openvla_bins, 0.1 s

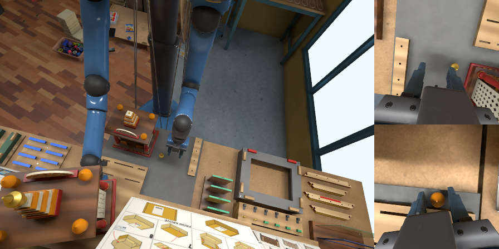R -418 342 900, -9 83 55, -99 -2 -13, 44. L -60 143 923, -18 65 73, -97 -26 -1, 44. Base. Camera 1822, 13 -45 -89

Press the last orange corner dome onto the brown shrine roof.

128 128 128 129 127 129 11 128 128 128 128 128 128 119 128 128 128
